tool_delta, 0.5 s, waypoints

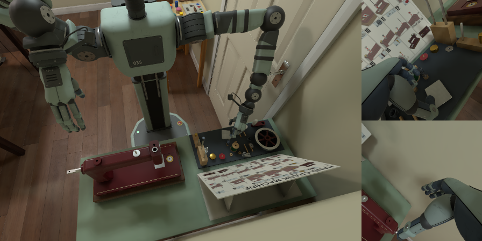R -246 370 262, 0 100 0, 24 0 -97, 81, tips 13 -10 103, 18 89 104, 3 90 105, -11 90 102. L 239 790 438, -34 94 3, 9 0 100, 32, tips 13 -9 91, 13 -70 92, 5 -37 62, -8 -34 56. Base. Camera 849, 0 85 53, 100 0 0

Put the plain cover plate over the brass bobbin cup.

R500500500500500500500 L479502549500500501499t500500500i500500500m500499500r500499500 B500500500
